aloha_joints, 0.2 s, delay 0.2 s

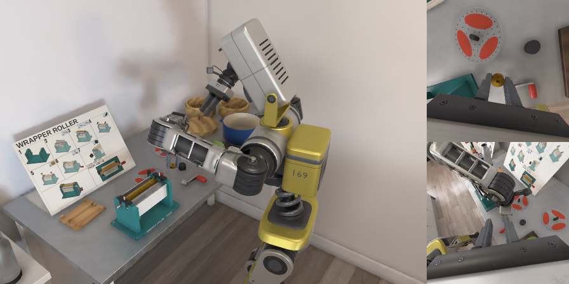R joints 75 71 -43 134 -77 72 10, 360 -148 1180, 39 60 -70, 84 -55 -1, 24. L joints 100 -4 -114 74 -82 71 32, 470 -59 950, 15 6 -99, -69 -71 -14, 27. Torso joints 454. Base. Camera -200 998 1794, 36 -78 -51, -91 -41 -1
[1.745, -0.069, -1.989, 1.299, -1.437, 1.232, 0.559, 0.24, 1.307, 1.230, -0.753, 2.346, -1.339, 1.251, 0.166, 0.22, 0.454, 0.000, 0.000, 0.000]

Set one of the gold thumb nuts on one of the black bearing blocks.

[1.919, 0.097, -2.006, 1.468, -1.478, 1.274, 0.801, 0.00, 1.307, 1.231, -0.754, 2.347, -1.339, 1.251, 0.166, 0.22, 0.454, 0.000, 0.000, 0.000]
